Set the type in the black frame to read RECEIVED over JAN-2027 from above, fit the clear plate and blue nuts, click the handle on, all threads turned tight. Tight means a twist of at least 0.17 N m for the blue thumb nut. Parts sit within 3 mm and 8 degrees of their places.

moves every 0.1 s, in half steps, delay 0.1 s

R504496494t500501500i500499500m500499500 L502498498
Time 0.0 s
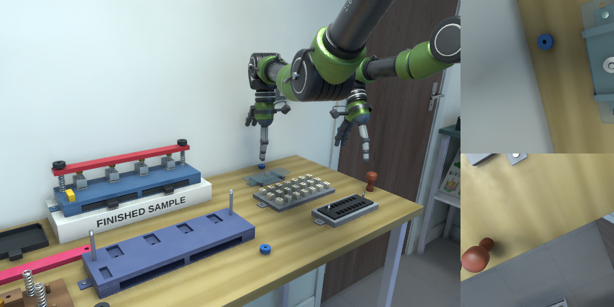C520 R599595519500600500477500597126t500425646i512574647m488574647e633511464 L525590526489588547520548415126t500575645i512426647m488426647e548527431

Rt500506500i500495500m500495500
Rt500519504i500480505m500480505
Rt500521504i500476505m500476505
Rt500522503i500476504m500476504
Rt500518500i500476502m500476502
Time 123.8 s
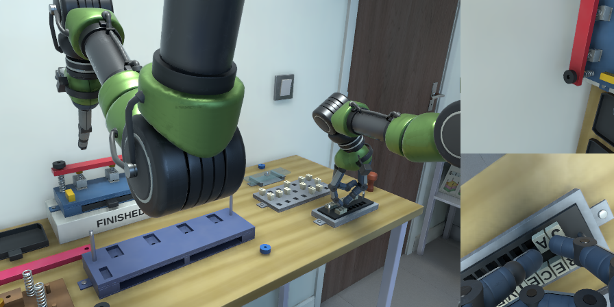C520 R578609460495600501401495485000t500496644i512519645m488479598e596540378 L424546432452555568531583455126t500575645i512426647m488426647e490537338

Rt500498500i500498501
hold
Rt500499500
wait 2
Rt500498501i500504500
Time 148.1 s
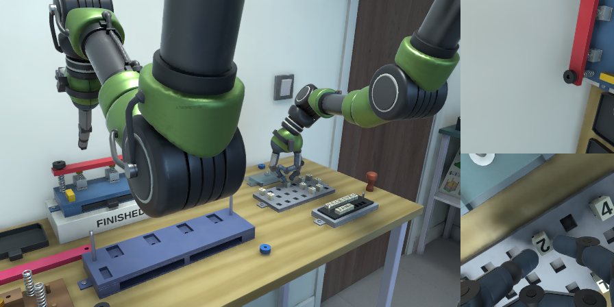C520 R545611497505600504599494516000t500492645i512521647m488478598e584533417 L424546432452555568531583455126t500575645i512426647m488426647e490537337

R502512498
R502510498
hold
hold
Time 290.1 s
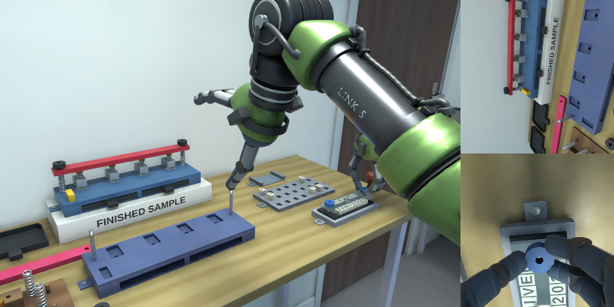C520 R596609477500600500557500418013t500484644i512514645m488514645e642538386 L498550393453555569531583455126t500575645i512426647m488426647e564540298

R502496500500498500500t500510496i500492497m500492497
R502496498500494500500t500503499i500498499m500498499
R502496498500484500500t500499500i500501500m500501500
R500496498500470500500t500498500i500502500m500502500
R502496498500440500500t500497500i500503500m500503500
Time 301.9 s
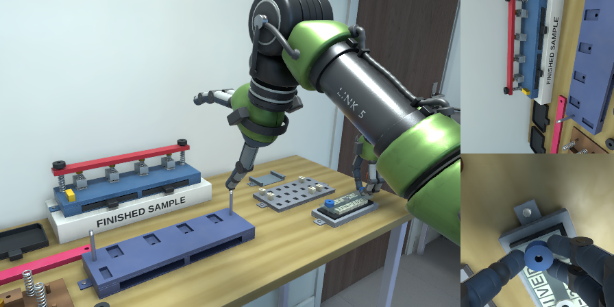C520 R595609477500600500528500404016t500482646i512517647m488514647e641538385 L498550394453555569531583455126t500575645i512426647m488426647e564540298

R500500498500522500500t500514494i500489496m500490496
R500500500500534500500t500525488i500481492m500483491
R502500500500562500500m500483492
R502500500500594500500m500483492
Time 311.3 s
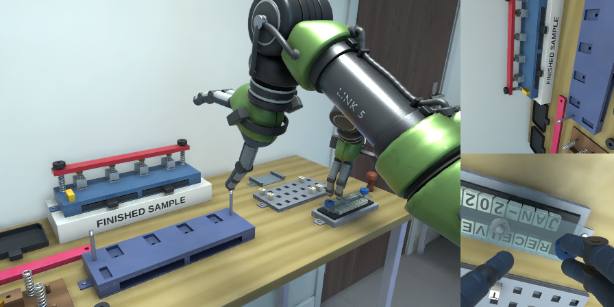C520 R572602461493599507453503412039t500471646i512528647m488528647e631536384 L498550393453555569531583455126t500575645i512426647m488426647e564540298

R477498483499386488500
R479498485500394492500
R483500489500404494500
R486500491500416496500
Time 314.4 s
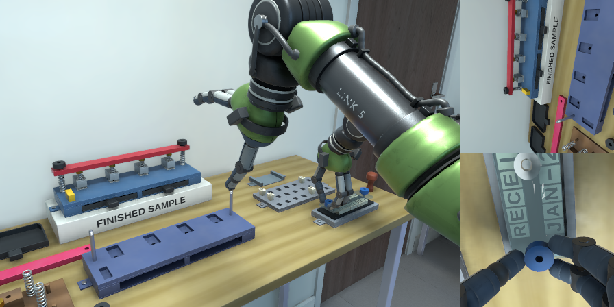C520 R566608457500600501554500416018t500482646i512518646m488516647e636538381 L498550393453555569531583455126t500575645i512426647m488426647e564540298

R502498498500522500500t500512495i500493497m500491496
R500500500500534500500t500525488i500484493m500483492
R502500500500564500500t500532482i500477489m500477488
R502500500500596500500t500529484
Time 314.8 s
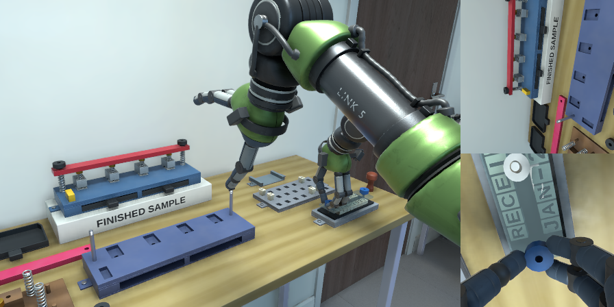C520 R566609457500600500544500410013t500484644i512516646m488513646e635538381 L498550393453555569531583455126t500575645i512426647m488426647e564540298

R502500500500620500500
R502500500502632500500m500478490
R502500500502636500500
R504498500502636498500
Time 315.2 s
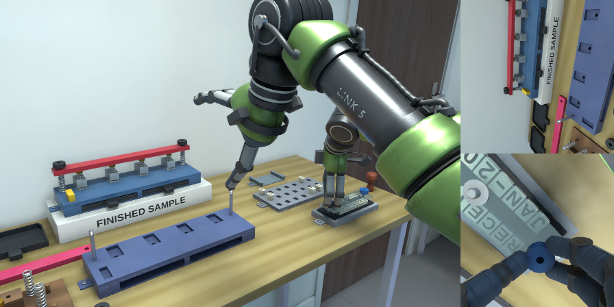C520 R566609457500600499485499401011t500485643i512515645m488513645e629535385 L498550394453555569531583455126t500575645i512426647m488426647e564540298

R504498498502636498500
R502498498500636498500
R502498498500636498500
R502498498500636498500
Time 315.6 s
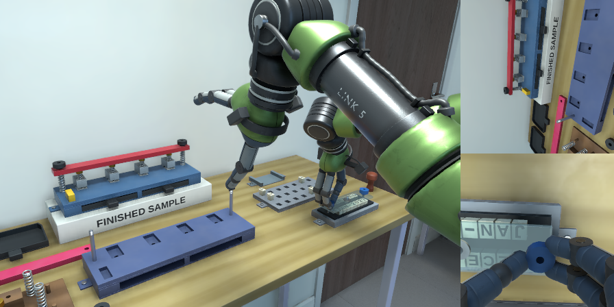C520 R567609457499600500421500439011t500485643i512515645m488513645e618530393 L498550393453555569531583455126t500575645i512426647m488426647e564540298

R504498496498636498500
R504498496498636500500
R502498496498636500500
R502498496498636500500
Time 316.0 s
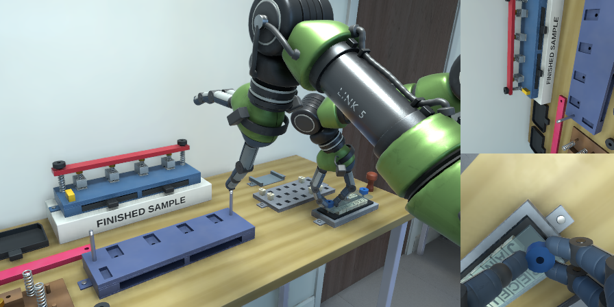C520 R567609457500600501401500512011t500485643i512515645m488513645e609521404 L498550393453555569531584455126t500575645i512426647m488426647e564540298

R502498496498636500500
R502498496498628500500
R502498498498594500500
R502498498
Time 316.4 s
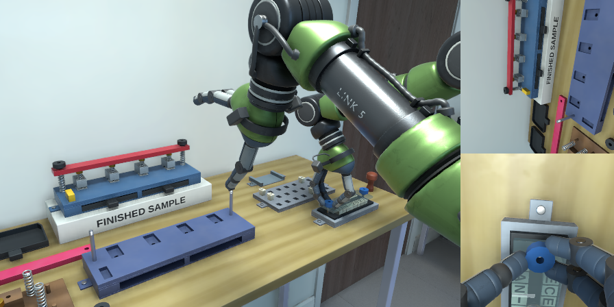C520 R567609456500600501436499577011t500485643i512515645m488513645e609517411 L498550393453555569531583455126t500575645i512426647m488426647e564540298

hold
R500498498498506502500t500527486
hold
hold
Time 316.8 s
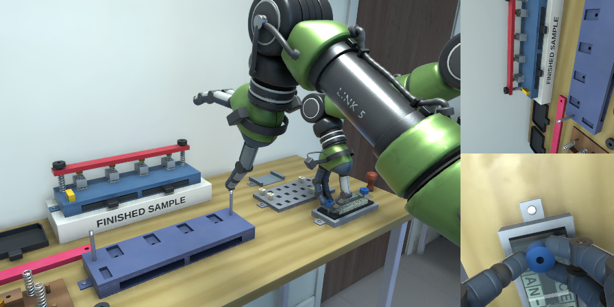C520 R567609456501600500454500589011t500485643i512515645m488513645e611517412 L498550393453555569531583455126t500575645i512426647m488426647e564540298

hold
R500498498500550500500
R500498498500598500500
R500500498500636500500
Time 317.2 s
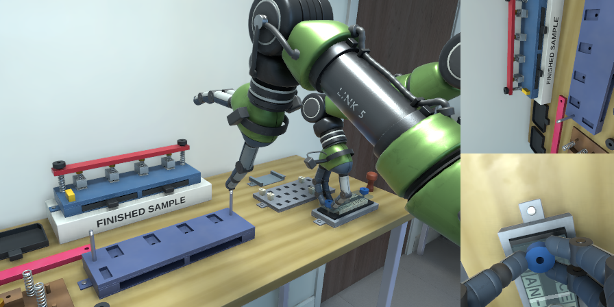C520 R567609456500600500459500591011t500485644i512515645m488513645e611517412 L498550393453555569531583455126t500575645i512426647m488426647e564540298

R500500498500648502500
R500500498500654502500
R500498498498648502500
R500498498498608502500
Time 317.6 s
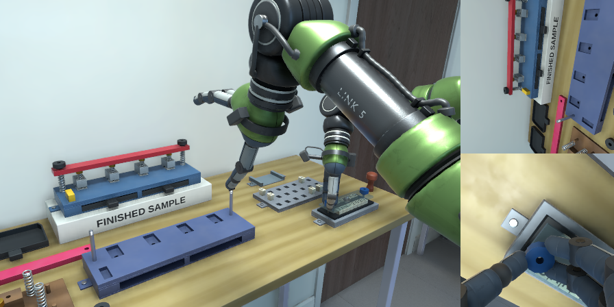C520 R567609456501600501535499593011t500485644i512515645m488512645e622526406 L498549393453555569531584455126t500575645i512426647m488426647e564540298

hold
R502498498500524502500
R502498498500508502500
hold
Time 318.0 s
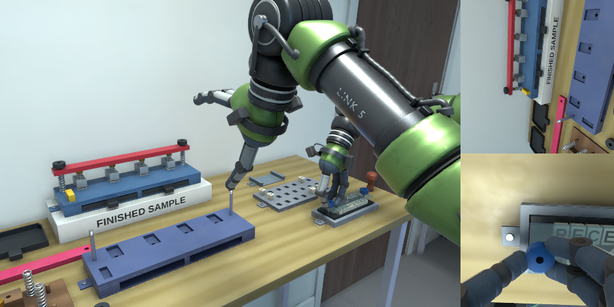C520 R567609456501600500574500568011t500485644i512515645m488513646e627531400 L498550394453555569531583455126t500575645i512426647m488426647e564540298

hold
R502498498500540500500
R500498498500578500500
R500498498500610500500
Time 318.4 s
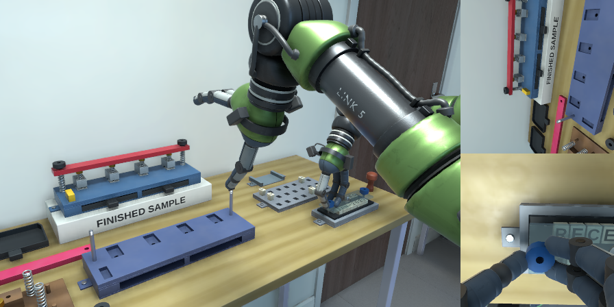C520 R567609456500600500577500564011t500485644i512515645m488513646e628531399 L498550393453555569531583455126t500575645i512426647m488426647e564540298

R500498500500620502500
R502498500502624502500
R500498500502626502500
R500498500502624502500
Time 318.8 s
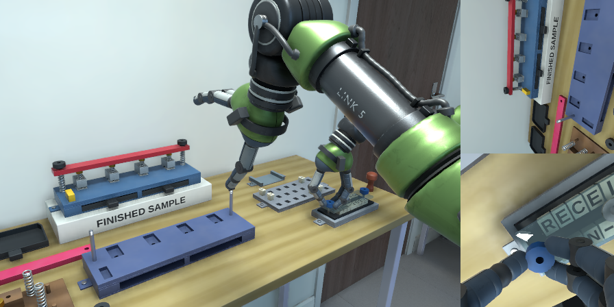C520 R566609456501600499600499506011t500485644i512515645m488513646e634536389 L498550393453555569531583455126t500575645i512426647m488426647e564540298

R500498500502618502500
R500498500502586502500
hold
R500498500502520502500
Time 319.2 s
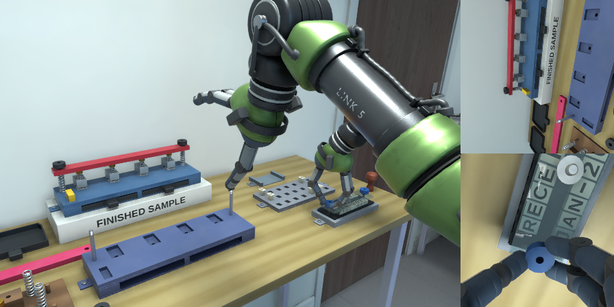C520 R566609456501600499583499444011t500485644i512515645m488513646e637538383 L498550393453555569531583455126t500575645i512426647m488426647e564540298

hold
hold
hold
R502496498500500500500t500515494i500487495m500487495
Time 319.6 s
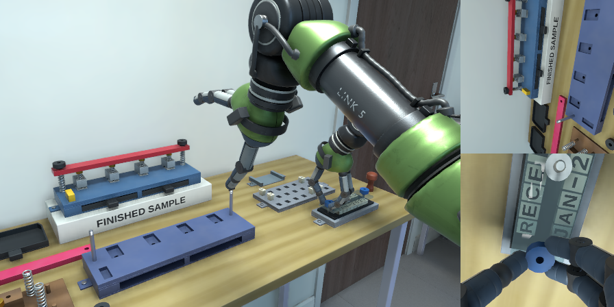C520 R566609457500600500578500437011t500485644i512515645m488513646e637538382 L498550394453555569531583455126t500575645i512426647m488426647e564540298

R502492498500498500500t500501500i500499500m500499500
Rt500499500i500501500m500501500
R502494498500496500500t500498500i500503500m500503500
R502496498500494500500t500497499i500504499m500503499
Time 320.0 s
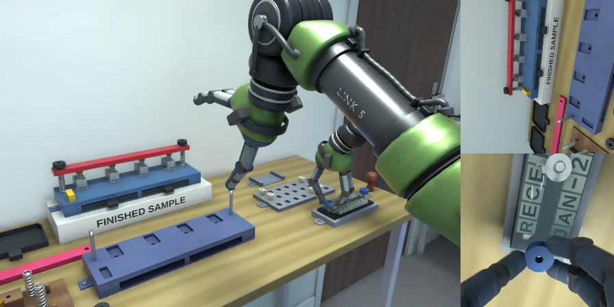C520 R566608457500600500579500438016t500483645i512516646m488515646e637538382 L498550394453555569531583455126t500575645i512426647m488426647e564540298

R502496498500492500500t500493500i500507500m500509500
R500498498500482500500t500490500i500509500m500512500
R502498498500466500500t500493501i500507501m500509501
R502500498500434500500i500504501
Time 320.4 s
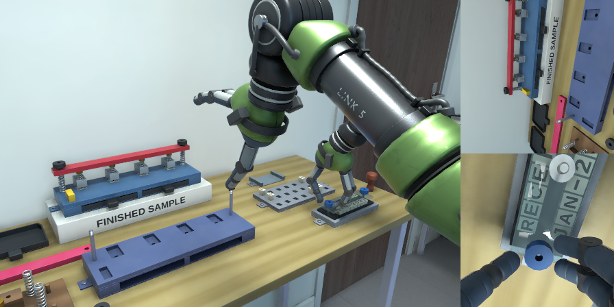C520 R566608456500600500583500444031t500475644i512524646m488524646e637538382 L498550393453555569531583455126t500575645i512426647m488426647e564540298

R504500498500402500500t500499501
R502500498500376502500
R502498498500362502500
R500496498500356504500
